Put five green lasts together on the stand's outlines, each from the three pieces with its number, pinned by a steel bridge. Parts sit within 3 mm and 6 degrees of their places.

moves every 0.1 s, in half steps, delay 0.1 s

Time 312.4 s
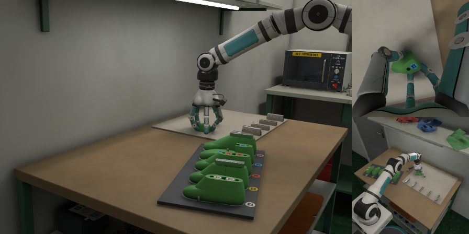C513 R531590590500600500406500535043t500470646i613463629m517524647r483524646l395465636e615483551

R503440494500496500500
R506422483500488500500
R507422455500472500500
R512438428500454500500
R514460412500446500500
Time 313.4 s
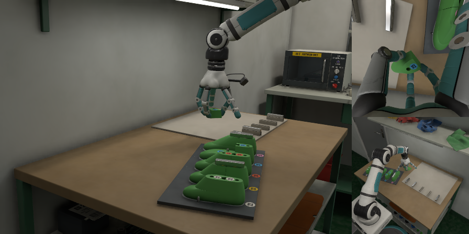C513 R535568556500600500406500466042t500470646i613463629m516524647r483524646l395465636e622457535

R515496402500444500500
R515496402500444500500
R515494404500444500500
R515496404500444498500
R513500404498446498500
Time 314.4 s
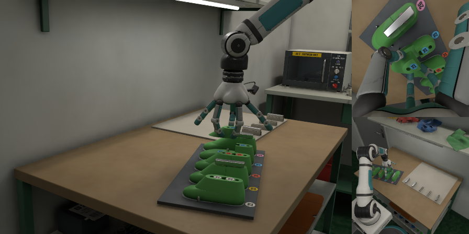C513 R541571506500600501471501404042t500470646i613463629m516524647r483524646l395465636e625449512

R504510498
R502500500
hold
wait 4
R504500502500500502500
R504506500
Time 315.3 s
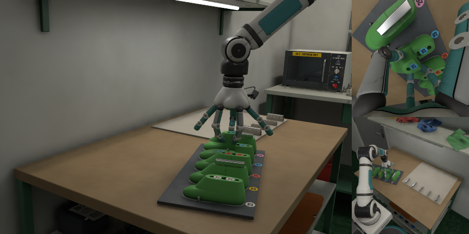C513 R541574505500600500472500404042t500470646i613463629m516524647r483524646l395465636e623451511

R504512500500500502500
R502516500
R504516500
R504516500
R504516502
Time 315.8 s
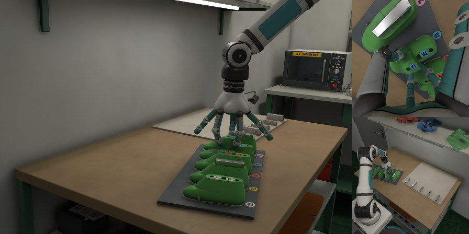C513 R541578505499600500472500404042t500470646i613463629m516524647r483524646l395465636e622452511

R504514502
R504510500
R504510500
R502506500
hold
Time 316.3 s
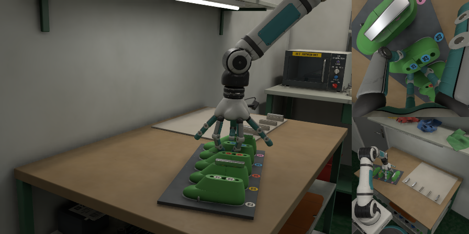C513 R542583505499600500472500404042t500470646i613463629m516524647r483524646l395465636e621454511

R502498502
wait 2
R502496500t500507498i501500499m498495498r502496499
Rt500502499m499498499r501499499
Rt500499500i499500500m500501500r500501500
R504496502i499500501
Rt500499500m501501500r499501500
hold
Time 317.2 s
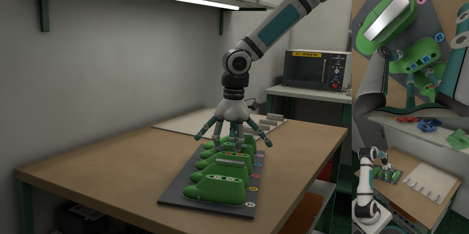C513 R542583505499600500472500404045t500468647i613463629m517525647r483525646l395465636e621454511

Rt500497500m502502500r498502500
Rt500494500m505506500r496505500l498499498
R502498500t500495500l495499496
Rm503504500l494498495
R502496500t500503500m499497500r500499501l494499495
R502484500t500502499m499498499r500499500l497499497
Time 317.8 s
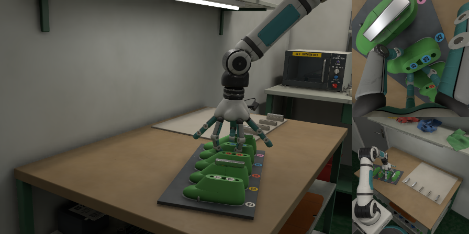C513 R541583505499600500472500404058t500463647i613463629m522531647r479530646l389464631e621454511

R504468502t500505498i498501502m497496498r502496499l499500499
R507446507t500503500i501500500m498498500r501498500l499500499
R508428517t500501500m500499500r501499500
R520436552500506500500t500503499i498501502m498497499r502497499l502501502
R535458589500514498500t500501500i499500500m500499500r501499500l500500499
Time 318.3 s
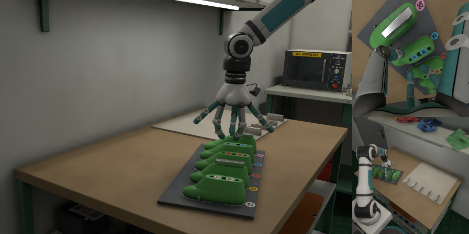C513 R542570508498600500471500404050t500467646i613463629m519527646r480527646l387464629e625448512

R541476606500516498500t500502500i500500499m499499500r501498500l501500500
R543488610500516500500t500504499i500500499m498497499r502497499l504501503
R543494610500518500500t500499500i504499496m500501500r500501500l498499499
R541496610500518498500t500498501m501501501r500501501l499499499
R541502608502516498500l498499498
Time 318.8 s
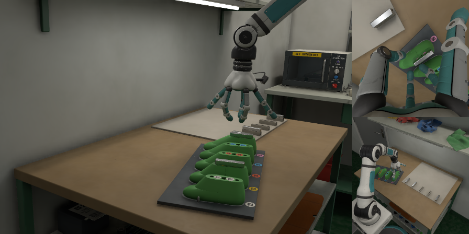C513 R553565538499600500456499410045t500470645i608465634m518525646r482525646l388464630e633441524

R540506602502516500500
R536512586500514500500i502499498
R528516567500510500500i502499498l498499498
R517520542
R509520521502502500500
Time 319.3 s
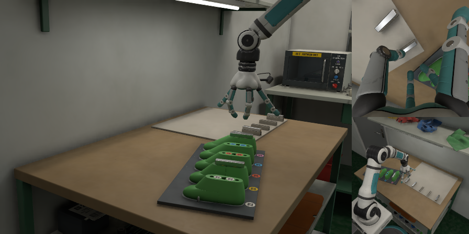C513 R561569562500600499446499416048t500468647i608465633m519526647r481526647l391464633e636441536

R505512507i504499496l496499496
hold
hold
Rl497500498
hold
Rl496499496
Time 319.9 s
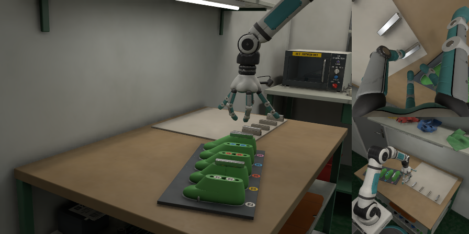C513 R562571563500600500445500416048t500468647i608465633m519526647r481526647l391464632e635442537

Rl498499498
hold
hold
R502508502t500503500m498497500r502496500
R502518502t500505500m497496500r503495500
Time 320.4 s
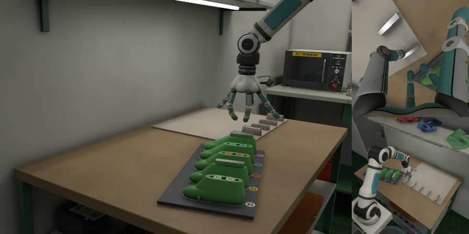C513 R562572563500600500445500416048t500468647i608465633m519526647r482526647l387463629e635442537

R502530502t500505500m497496500r503495500
R502538502t500505500m497496500r504495500
R502542500t500505500m497496500r504495500
R504540500t500505500m497496500r504495499
R502532500t500505500m497496500r504495499
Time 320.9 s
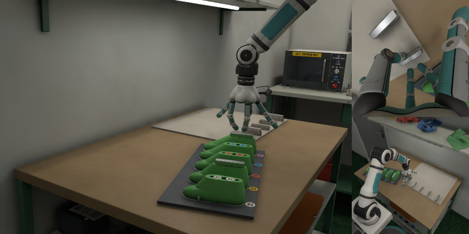C513 R562582563500600500445500416032t500476647i608465633m515520647r487519647l387463629e631447539

R504522502t500505500m497495500r503495500
R504510502t500505500m497495500r503496500
Rt500505500m496495500r503496500
R502498500t500505500m496495500r503495500
Rt500505500m496495500r503495500
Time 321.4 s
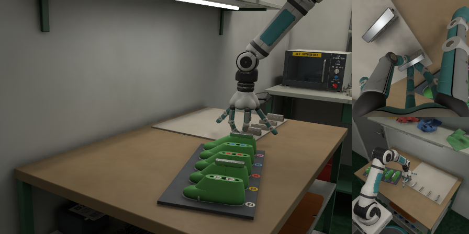C513 R562586563500600500445500416017t500484647i608465633m510514647r491513647l387463629e629449539

Rt500501500m496495499r500499499
Rt500503498m498497498r502497498
Rt500507496i503499498m497495496r504493496l502500502
Rt500511493i499500501m495492494r506491494l505502505
Rt500512493i496501503m495491494r506490494l507502506
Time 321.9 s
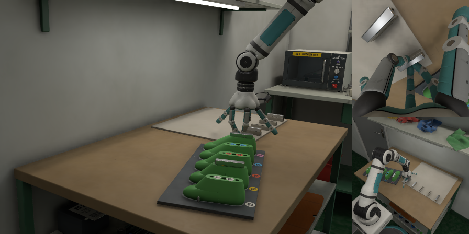C513 R562586563500600500445500416012t500485647i609465632m508511647r492511647l388463630e628450539

Ri494502505l507502506
R504494500t500511494i494502505m496492495l506502505
R502484500i494502505l506502505
R502468502
R502446502
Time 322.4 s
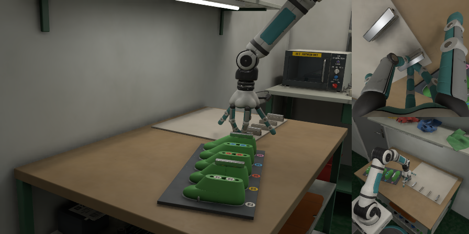C513 R562583563500600500445500416011t500486646i601467639m507511646r493511647l398467639e630448539

R502424496500498500500
R497416478
R491422455500494498500
R483448425500490498500
R477474404500486500500m497492496r504490495l501501501
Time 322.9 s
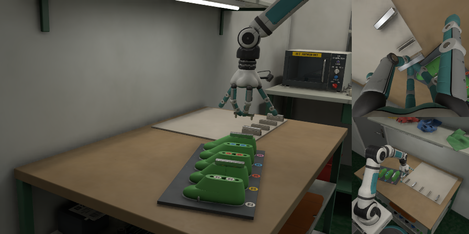C513 R560565556500600500448500415011t500486646i600468640m507511646r493511647l399467639e637440534

R475490394500484500500
R475494392500484500500
R475498392500484500500
R475502394500486500500
R478506398500486500500
